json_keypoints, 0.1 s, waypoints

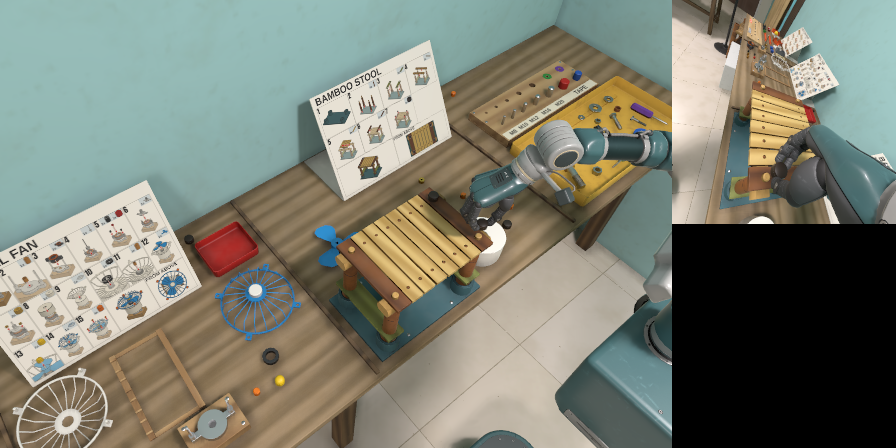R 442 -96 271, 0 0 -100, 49 87 0, 17, tips 15 30 124, 24 62 125, 6 62 125, -10 43 56, -22 42 51. Base. Camera 77 578 1181, 48 -37 -80, -61 -79 0
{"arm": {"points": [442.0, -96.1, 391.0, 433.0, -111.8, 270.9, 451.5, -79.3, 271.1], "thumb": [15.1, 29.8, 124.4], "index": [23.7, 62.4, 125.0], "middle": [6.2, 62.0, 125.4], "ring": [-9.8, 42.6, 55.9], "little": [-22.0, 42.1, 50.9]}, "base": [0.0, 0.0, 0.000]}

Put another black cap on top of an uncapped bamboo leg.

{"arm": {"points": [441.6, -97.0, 382.4, 436.2, -106.5, 262.3, 447.6, -86.6, 262.4], "thumb": [15.7, 41.6, 120.5], "index": [22.7, 56.8, 123.4], "middle": [6.7, 56.7, 123.1], "ring": [-9.9, 42.8, 55.9], "little": [-21.3, 41.2, 50.8]}, "base": [0.7, -0.7, 0.000]}
